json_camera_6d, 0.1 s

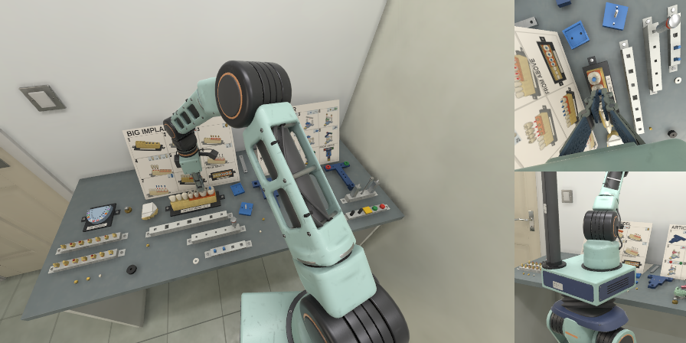R -224 55 794, 0 67 74, 26 71 -65, 7. Base. Camera 742, 0 -67 -74
{"arm": {"position": [-0.224, 0.055, 0.794], "rotation": [0.965, -0.197, 0.173, 0.262, 0.713, -0.650], "gripper": 0.007}, "base": [0.000, 0.000, 0.000]}

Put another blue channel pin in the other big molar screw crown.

{"arm": {"position": [-0.227, 0.052, 0.798], "rotation": [0.965, -0.196, 0.174, 0.262, 0.720, -0.643], "gripper": 0.000}, "base": [0.000, 0.000, 0.000]}
